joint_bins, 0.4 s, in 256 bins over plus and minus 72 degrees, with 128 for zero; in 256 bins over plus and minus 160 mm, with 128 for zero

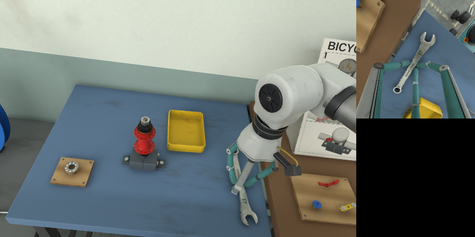R joints 72 85 -71 114 -95 86 116, 413 -384 12, 0 0 -100, -7 100 0, 17, tips 0 -25 200, 8 5 199, -8 5 199. Torso joints 266. Camera 86 -187 554, 70 -6 -71, 2 -99 11

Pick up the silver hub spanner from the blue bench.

128 128 128 128 128 128 128 5 128 132 126 123 124 126 133 125 126 128
